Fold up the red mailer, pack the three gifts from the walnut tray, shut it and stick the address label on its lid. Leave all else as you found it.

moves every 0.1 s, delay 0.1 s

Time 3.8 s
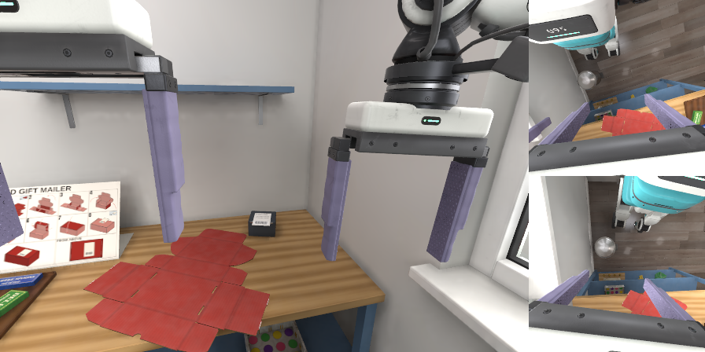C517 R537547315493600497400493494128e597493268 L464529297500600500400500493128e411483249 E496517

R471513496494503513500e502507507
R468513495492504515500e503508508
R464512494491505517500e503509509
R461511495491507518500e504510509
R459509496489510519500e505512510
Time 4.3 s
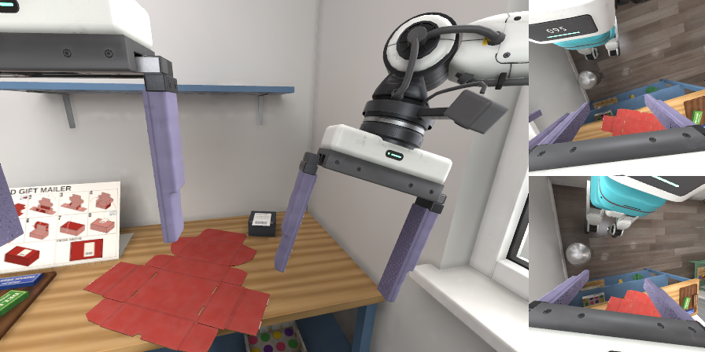C517 R520554312467593485406467503128e598496272 L464529297500600500400500493128e411483249 E496517

R458506497487512520500e505513511
R458503501486514520500e505514511
R459501505485517520500e506515510
R462501511483521520500e507517510
R467501518481524519500e507518510
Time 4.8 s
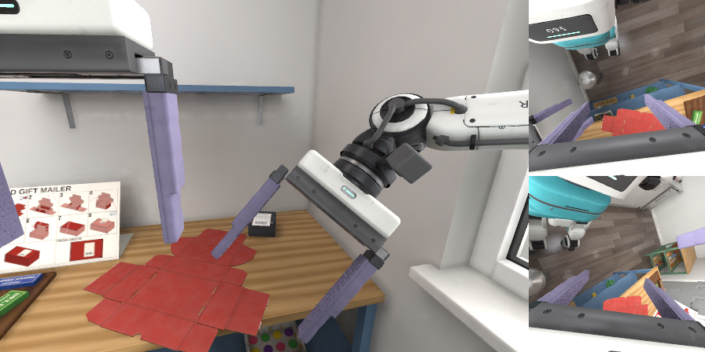C517 R497557312432570478428441536128e600503278 L464529297500600500400500493128e411483249 E496517

R472504526479527518500e506519510
R479508533476530516500e506520510
R486513539473533513500e506520510
R492518543469536511500e505519509
R497521545462539511500e503518509
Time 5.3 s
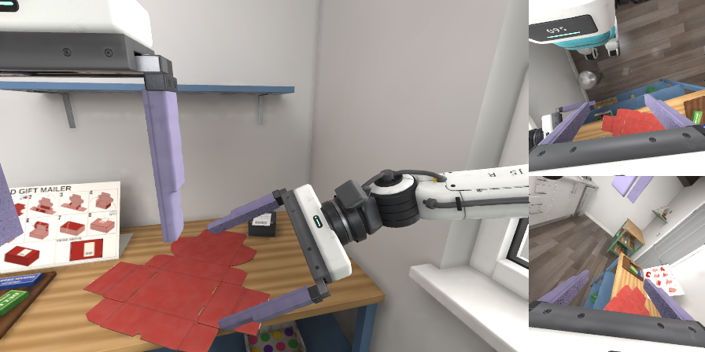C517 R483561327408539500480454586128e603513284 L464529297500600500400500493128e411483249 E496517

R501520544456541512500e501517509
R503518538453539513500e499514508
R504516531453536514500
R504516524455534514500e496509507
R505515518457533515500e495508507
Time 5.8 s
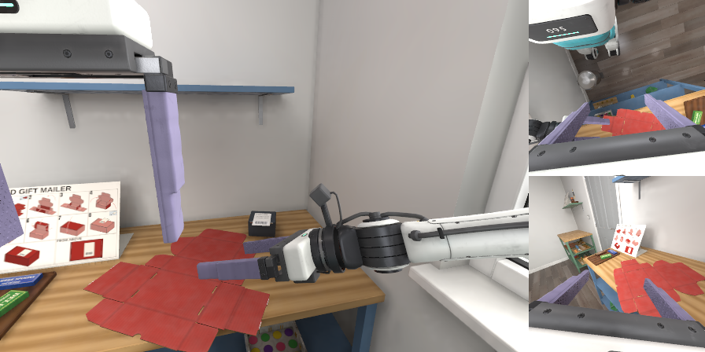C517 R483571349414535538550535579128e602521289 L464529297500600500400500493128e411483249 E496517

R505513514459532516500
R504512509460531516500
R503512504462529516500e494506506
R502510501464529516500e494504505
R502509498465529516500e493504505
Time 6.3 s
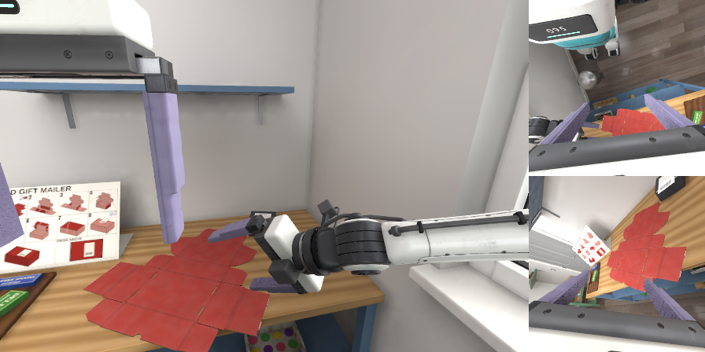C517 R485579355430550551554584493128e599525293 L464529297500600500400500493128e411484249 E496517

R501510494467528516500e494504505
R501510491468528515500
R502511489468528513500
R504511488469528512500
R507511487471528510500
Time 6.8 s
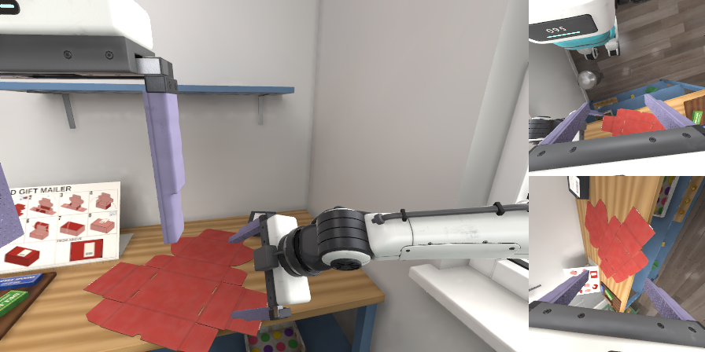C517 R486585352442565550506564423128e596528296 L464529297500600500400500493128e411484249 E496517

R513510488472529507500
R520510491473531505500
R530509495474534502500
R541507498475535499500
R547502497478534496500
